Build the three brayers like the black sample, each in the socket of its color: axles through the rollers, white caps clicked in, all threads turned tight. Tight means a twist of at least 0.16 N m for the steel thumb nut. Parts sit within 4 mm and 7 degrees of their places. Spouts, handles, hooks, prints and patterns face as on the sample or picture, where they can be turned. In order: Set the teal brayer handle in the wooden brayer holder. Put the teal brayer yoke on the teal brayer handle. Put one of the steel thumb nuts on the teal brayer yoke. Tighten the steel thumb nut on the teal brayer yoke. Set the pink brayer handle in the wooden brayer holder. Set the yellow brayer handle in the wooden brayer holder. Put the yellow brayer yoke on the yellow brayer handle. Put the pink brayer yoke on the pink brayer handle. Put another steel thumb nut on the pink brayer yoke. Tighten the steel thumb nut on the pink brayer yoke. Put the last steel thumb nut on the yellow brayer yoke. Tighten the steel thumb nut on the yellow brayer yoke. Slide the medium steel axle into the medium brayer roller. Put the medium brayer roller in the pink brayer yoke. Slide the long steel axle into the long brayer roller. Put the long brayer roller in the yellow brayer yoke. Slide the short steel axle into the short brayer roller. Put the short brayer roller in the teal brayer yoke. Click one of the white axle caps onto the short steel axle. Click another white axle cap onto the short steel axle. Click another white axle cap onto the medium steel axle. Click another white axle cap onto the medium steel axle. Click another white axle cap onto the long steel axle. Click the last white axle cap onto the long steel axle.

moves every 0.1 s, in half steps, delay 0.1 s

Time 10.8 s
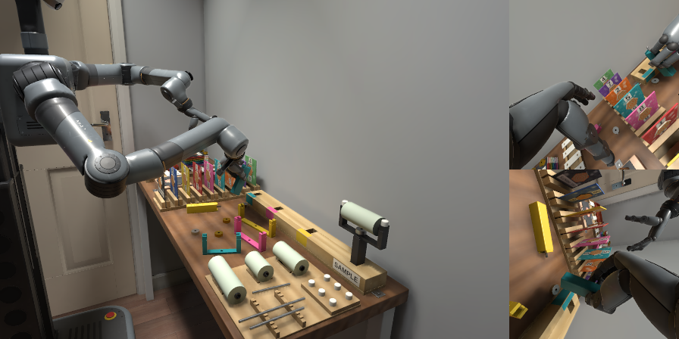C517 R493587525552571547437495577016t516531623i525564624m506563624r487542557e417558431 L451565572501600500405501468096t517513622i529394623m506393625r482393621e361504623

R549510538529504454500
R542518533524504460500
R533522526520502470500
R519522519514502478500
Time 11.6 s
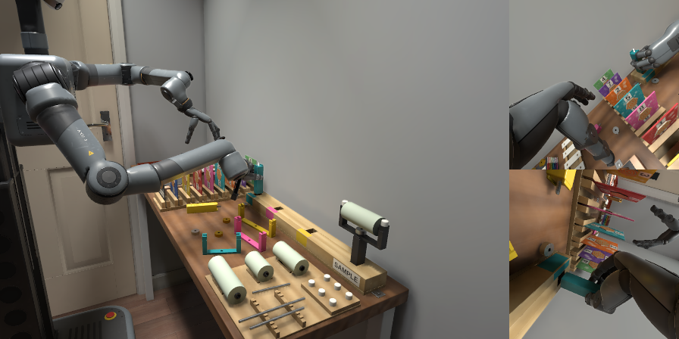C517 R504591534572539558438499578016t516531623i525564624m506563624r487542557e413565440 L451565572501600500405501468096t517513622i529394623m506393625r482393621e361504623

hold
R497500500502504501500
R496504499503510500500
R497508498503510500500
R497508498
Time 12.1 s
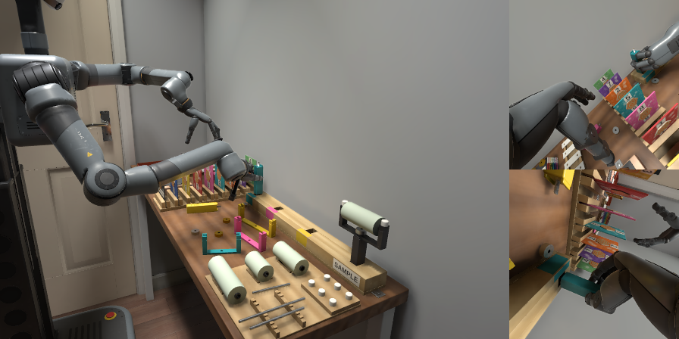C517 R504592534575538555442498581016t516531623i525564624m506563624r487542557e411567439 L451565572501600500405501468096t517513622i529394623m506393625r482393621e361504623

R498510499502502501500
R500514500 L500500500
R500500500500500500500
hold
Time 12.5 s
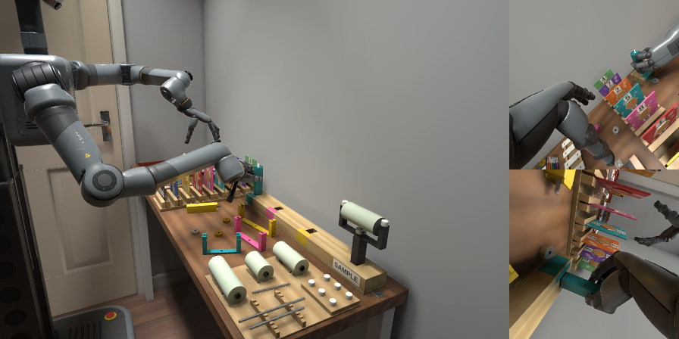C517 R504592534575537554442497582016t516531623i525564624m506563624r487542557e410567440 L450564572501600500405501468096t517513622i529394623m506393625r482393621e361504623

hold
hold
hold
hold
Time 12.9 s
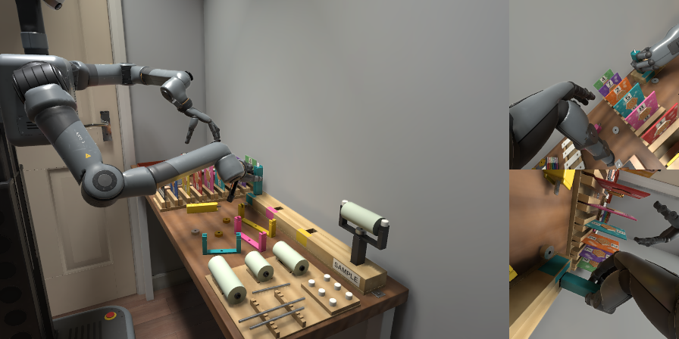C517 R504592534575537554442498582016t516531623i525564624m506563624r487542557e410567439 L450565572501600500405501468096t517513622i529394623m506393625r482393621e361504623

R501500498499500502500
R503502500
hold
hold
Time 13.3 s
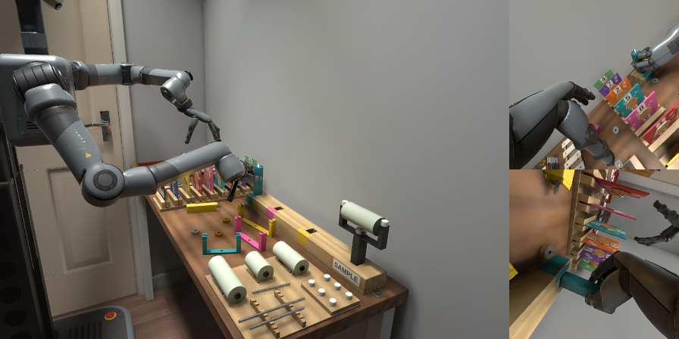C517 R504592534575538554442497582016t516531623i525564624m506563624r487542557e411567439 L450565572501600500405501468096t517513622i529394623m506393625r482393621e361504623

R499504502
hold
R497504500
hold
R498504499
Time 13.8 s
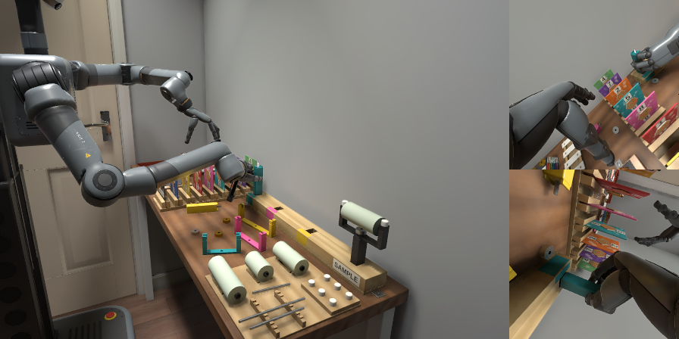C517 R504592534575538554442498582016t516531623i525563624m506563624r487542557e410567439 L450565572501600500405501468096t517513622i529394623m506393625r482393621e361504623

R500504497
R501504496
R502504497
R504504498t505527489r500501499
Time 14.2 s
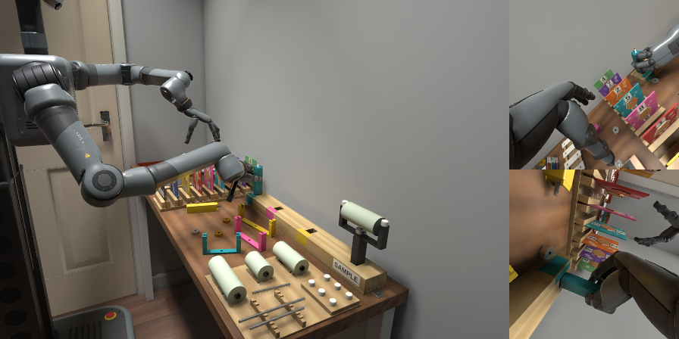C517 R504592533575538554442497582016t516531623i525564624m506563624r487542557e410567439 L450565572501600500405501468096t517513622i529394623m506393625r482393621e361504623

R502504501
R499502502
hold
hold
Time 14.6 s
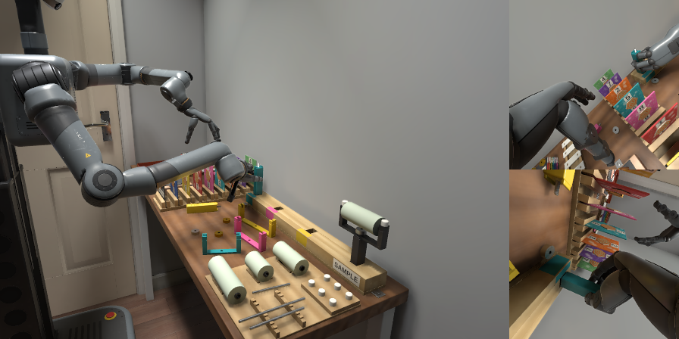C517 R504592533575538554442497582016t517531623i525564624m506563624r486543556e410567439 L450565572501600500405501468096t517513622i529394623m506393625r482393621e361504623

R499504502
R500506500
hold
R500508500
R499506502
R500504500
hold
R502502501
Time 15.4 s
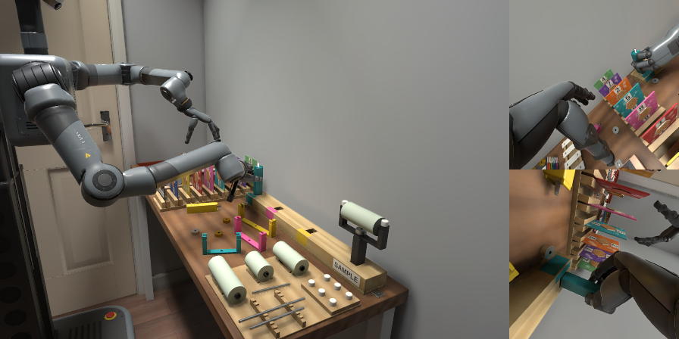C517 R504592533575538554442497582016t517531623i525564624m506563624r486543556e410567439 L450565572501600500405501468096t517513622i529394623m506393625r482393621e361504623

R501500498
R501502498
hold
R498500499
hold
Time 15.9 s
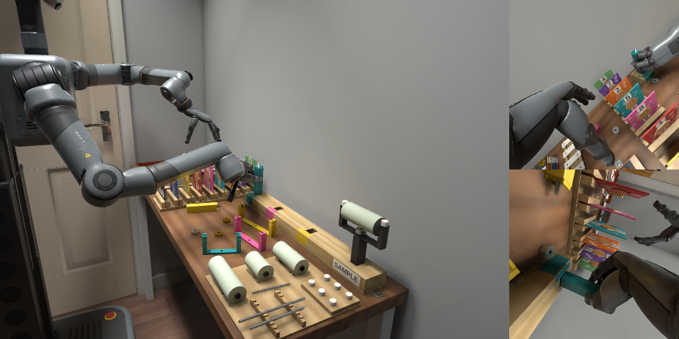C517 R504592533575538554442497582016t517531623i525564624m506563624r486543556e410567439 L450565572501600500405501468096t517513622i529394623m506393625r482393621e361504623

R497504500
R500506500
hold
R498506499
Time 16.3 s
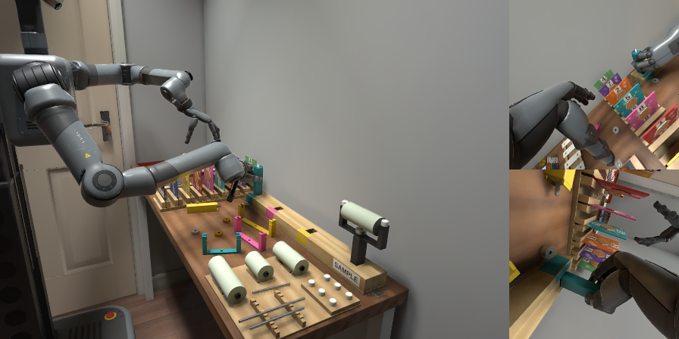C517 R504592533575538554442498582016t517531623i525564624m506563624r486543556e410567439 L450564572501600500405501468096t517513622i529394623m506393625r482393621e361504623

R497506500
R498504503
hold
R499502502
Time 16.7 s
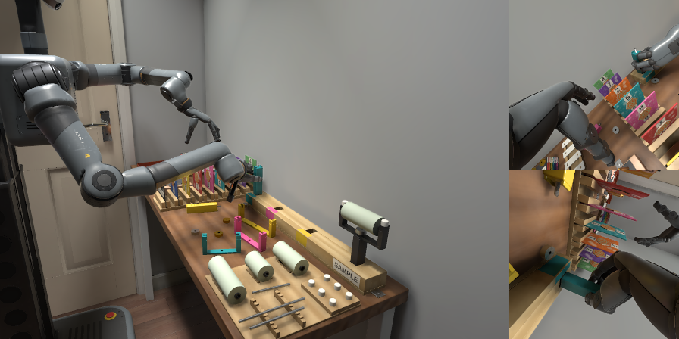C517 R504592534575538554442498582016t517531623i525564624m506563624r486543556e410567439 L450565572501600500405501468096t517513622i529394623m506393625r482393621e361504623

R500500503
R502502504
R502500504
R502498501
R502502501
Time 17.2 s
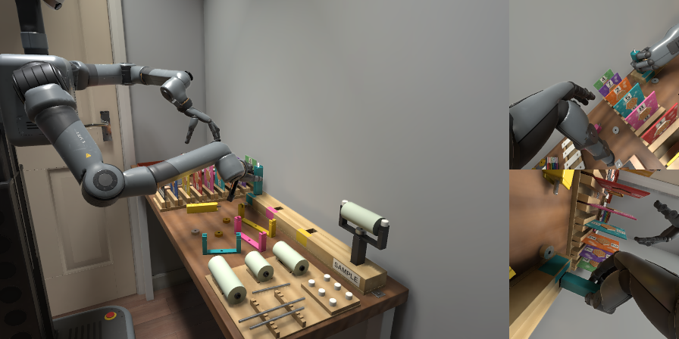C517 R504592534575538554442498582016t517531623i525564624m506563624r486543556e411567440 L450565572501600500405501468096t517513622i529394623m506393625r482393621e361504623

R502504501
R500506500
hold
R503506500
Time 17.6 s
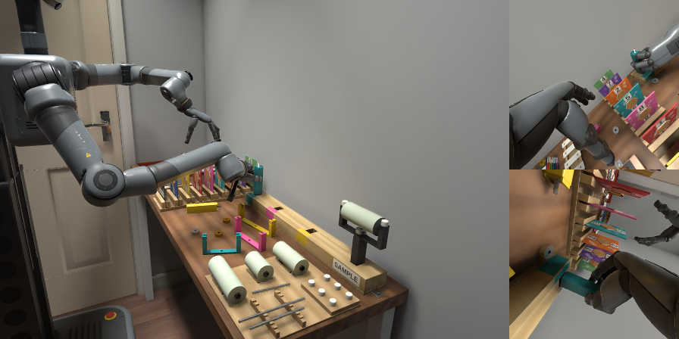C517 R504592534575538554442498582016t517531623i525564624m506563624r486543556e411567440 L450564572501600500405501468096t517513622i529394623m506393625r482393621e361504623

hold
R504504498
R505504496
R504502498
